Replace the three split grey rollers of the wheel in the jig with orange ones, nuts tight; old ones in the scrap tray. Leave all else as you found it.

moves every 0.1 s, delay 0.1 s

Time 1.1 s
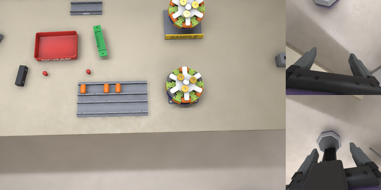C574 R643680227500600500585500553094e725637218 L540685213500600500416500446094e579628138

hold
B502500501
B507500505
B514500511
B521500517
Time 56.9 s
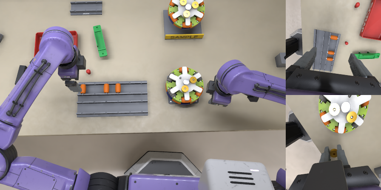C574 R559718306500600501522499598023e637670276 L441702323500600500497500600094e401668253

R501548499e504527503
R500537499e503521502
R500525499
R500518499
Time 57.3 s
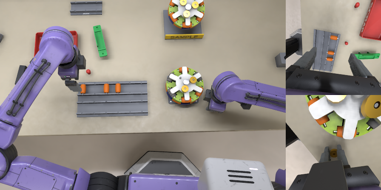C574 R561736305501600499523501597023e639680277 L441702323500600500497500600094e401668253

R500510500
R500505500
hold
hold
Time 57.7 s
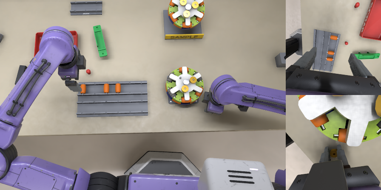C574 R561741305500600499523500597023e639682277 L441702323500600500497500600094e401668253

hold
R500500500500500500515
R500500500500500500513
hold
hold
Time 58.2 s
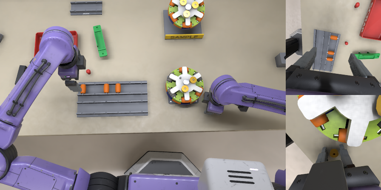C574 R561741305500600499523500597036e639682277 L441702323500600500497500600094e401668253

R500493500
R500482500
R500465500
R500449500e500474495
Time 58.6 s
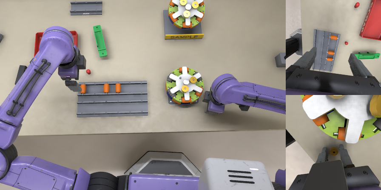C574 R561736305500600499523500597036e639679276 L441702323500600500497500600094e401668253

R497439503501502500500e495470497
R491436510500505500500e487468502
R481448523500510500500e476468510
R468469538500517500500e461475521
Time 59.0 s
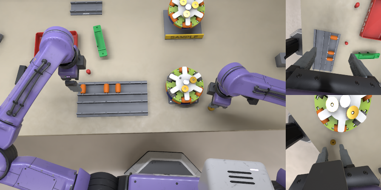C574 R559717307500600500527500596036e638671276 L441702323500600500497500600094e401668253

R463490545500521500496e455485526
R464503543500521500500e458494524
R474512532500515500500
R486520517501508501500
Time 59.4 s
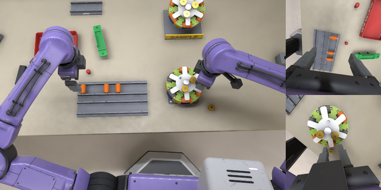C574 R547713322501600499548500588032e623664284 L441702323500600500497500600094e401668253

R495523506501503501500
R500522501
R501516501
R500509500
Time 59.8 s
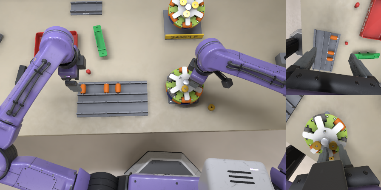C574 R545720324500600500552500585032e620667287 L441702323500600500497500600094e401668253

hold
hold
hold
R501500502500477500488e500513504
R501500504500454500500
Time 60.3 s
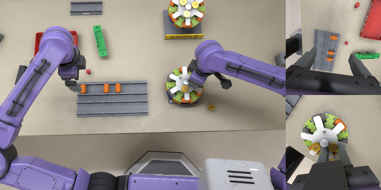C574 R545721324500600500552500585032e620668287 L441702323500600500497500600094e401668253

R501500506500436500500e500527507
R500500506500432500500e497525507
R499500506500431500500e496527507
R498500505501432500500e494528507
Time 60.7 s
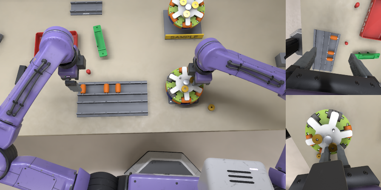C574 R545721326500600500479500598024e619678290 L441702323500600500497500600094e401668253

R496500505501432500500e493526506
R496500504501436500500e491526506
R496501502500455500500e495517503
R498501501500481500515e498508501
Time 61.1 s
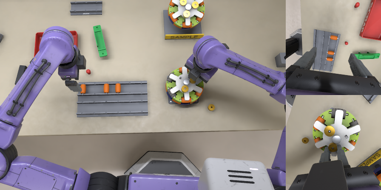C574 R544721328500600500420500560023e617684291 L441702323500600500497500600094e401668253

R501501499500517500509
R503501497500545500500e507484496
R504499496500562501500
R503499495500567501500e508477494
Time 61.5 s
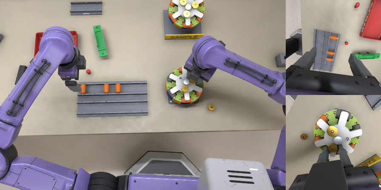C574 R544722327501600500429500570032e618682291 L441702323500600500497500600094e401668253

R503499495500568500500e507475493
R501499494500568500500e503475494
R500500494500568500500e502473493
R499500495500564500500e501475493
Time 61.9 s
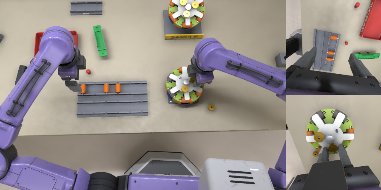C574 R545722326500600500494500600032e620675289 L441702323500600500497500600094e401668253

R499500496500545500500e500483495
R500499498500519500488
R501499501500483500500
R501500504499455500500e500518505
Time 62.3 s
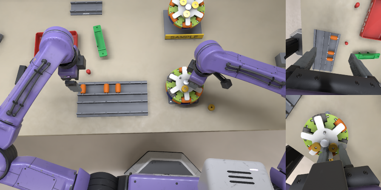C574 R545722324500600501551499586024e620668287 L441702323500600500497500600094e401668253

R501500506499438500500e499525507
R500500506500433500500e498526507
R499500506500432500500e496527507
R498500505500432500500e496528506
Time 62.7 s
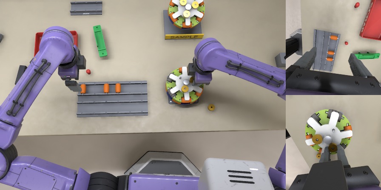C574 R545721326500600500490500599024e620675289 L441702323500600500497500600094e401668253

R496500504500432501500e493527506
R496500504500436501500e493525505
R497500502501455501500
R498500501501481500514
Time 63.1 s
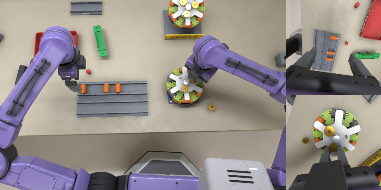C574 R544721328500600499420501560024e617684291 L441702323500600500497500600094e401668253

R501500499501516500508
R503500497500544500500e507484496
R504499496500562501500
R503499495500568500500e507476494
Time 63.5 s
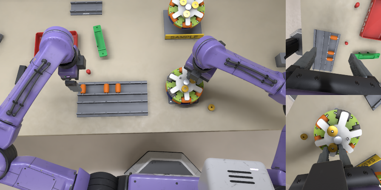C574 R544722328500600500422500563032e618684291 L441702323500600500497500600094e401668253

R502499495500568500500e505476494
R501500494500568500500e503476494
R500500495500568500500e502474493
R500500495500564500500e501474493
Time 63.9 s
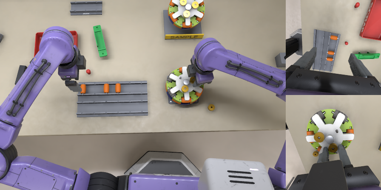C574 R545721326500600500494500600032e620675289 L441702323500600500497500600094e401668253

R499500496500545500500e500482495
R499499498500519501489
R500499501500483501500
R502500504500455500500e502518504
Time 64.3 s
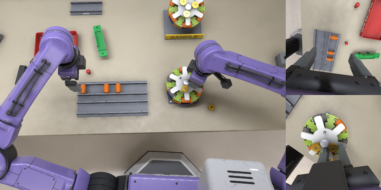C574 R545721324500600500551500586024e620668287 L441702323500600500497500600094e401668253

R502500505500438500500e499525507
R501500506500433500500e498527507
R499500506500432500500e496527507
R498500506500432500500e493525507
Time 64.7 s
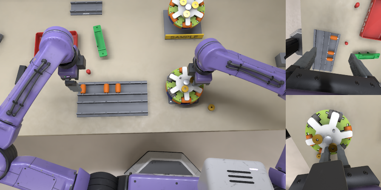C574 R545721326500600500479500598024e620677290 L441702323500600500497500600094e401668253

R497500505501432500500e491525507
R496500504501436500500e493525505
R497500503501455500500e493517504
R499500501500481501508
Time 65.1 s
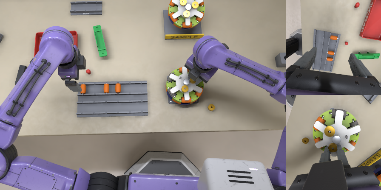C574 R544721328501600500415501553024e617685292 L441702323500600500497500600094e401668253

R501500499500517501500
R503500498500545500500e507484496
R504500496501562500500
R503500495500567500500e508478494
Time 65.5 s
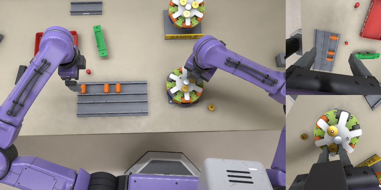C574 R544721328500600500422500563032e618683291 L441702323500600500497500600094e401668253

R502500495500568500500e505476494
R501499494500568500500e503476494
R500499494500568500500e502473493
R499499494500564500500e501475493
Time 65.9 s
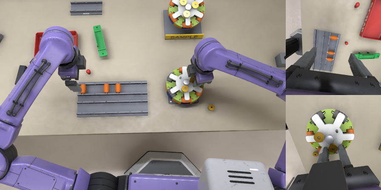C574 R545722326500600500494500600032e620675289 L441702323500600500497500600094e401668253

R499500496500545500500
hold
hold
hold
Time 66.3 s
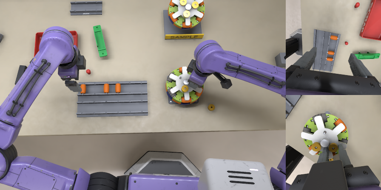C574 R545721324501600500551499586032e620668287 L441702323500600500497500600094e401668253

hold
R501499502500477500489
R501499504500454500500e501519505
R501500505500437500500e500526507
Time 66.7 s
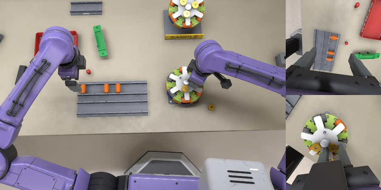C574 R545721324500600500547500588030e620668287 L441702323500600500497500600094e401668253

R500500506500432500500e499528507
R499500505500431500500e496527507
R498500505500431500500e495525506
R497500505500432500500e493526506
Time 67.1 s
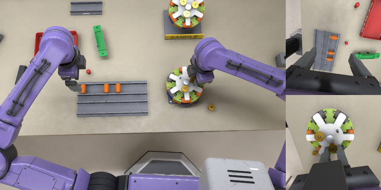C574 R545721327500600500459500591024e619680290 L441702323500600500497500600094e401668253

R496500504500436500500e491525506
R497500503500455500500
R499500501500481500508
R501500499500517500500
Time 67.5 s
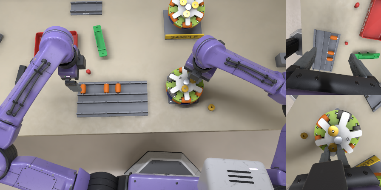C574 R544721328500600500412500548024e617686292 L441702323500600500497500600094e401668253

R503501497500545500500e507484496
R503500496500562501500
R503500495500567500500e507476494
R503499495500568500500e507476493
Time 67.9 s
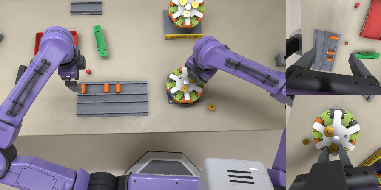C574 R545721327500600500445500583032e619679290 L441702323500600500497500600094e401668253

R501499494500568500500e504475493
R500499494500568500500e502474493
R499499495500564500500e500474493
R499500496500545500500
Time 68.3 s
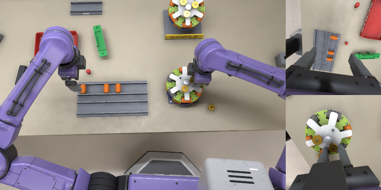C574 R545721325500600500515500599032e620672288 L441702323500600500497500600094e401668253

R500500499500519500489
R501500501500483500500
R501500504500455500500e501519505
R501500505500438500500e500526507
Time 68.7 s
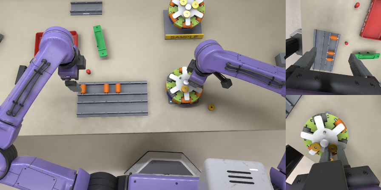C574 R545721325500600500545500589024e620668287 L441702323500600500497500600094e401668253

R500500506500433500500e499528507
R499500506500432500500e496526507
R497500505500432500500e494527507
R496500505500432500500e492528507
